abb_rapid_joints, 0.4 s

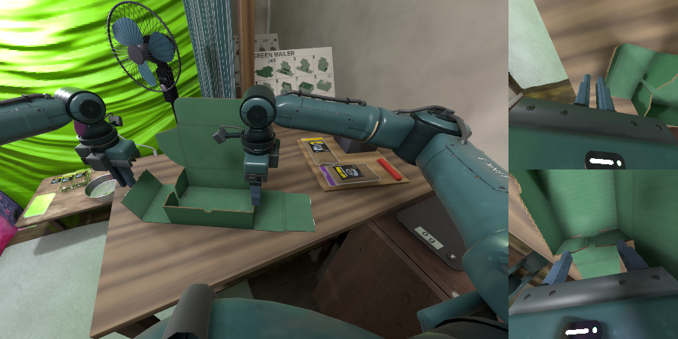R joints 84 34 -80 106 87 -98 0, 434 -112 84, 1 0 -100, 95 -32 1, 81. L joints 99 37 -103 80 98 -84 23, 543 213 75, 1 0 -100, -33 -94 -1, 12. Torso joints 340. Base. Head -14 41. Camera 109 -20 436, 73 -19 -66, -25 -97 0
T_ROB_R: MoveAbsJ [84.3,34.0,-80.2,105.5,86.5,-97.6,-0.3], vmax, fine, tool0;
T_ROB_R: g_MoveTo 80.6;
T_ROB_L: MoveAbsJ [98.9,36.7,-102.7,80.3,97.7,-83.8,23.3], vmax, fine, tool0;
T_ROB_L: g_MoveTo 11.7;
Set_torso [340.2];
Set_base [0.0,0.0,0.0];
Set_head [-14.4,41.4];

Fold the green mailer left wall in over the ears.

T_ROB_R: MoveAbsJ [83.4,33.8,-80.9,104.9,86.2,-97.0,-0.9], vmax, fine, tool0;
T_ROB_R: g_MoveTo 80.8;
T_ROB_L: MoveAbsJ [99.4,34.9,-103.7,81.4,98.6,-82.9,25.9], vmax, fine, tool0;
T_ROB_L: g_MoveTo 12.4;
Set_base [0.0,0.1,0.0];
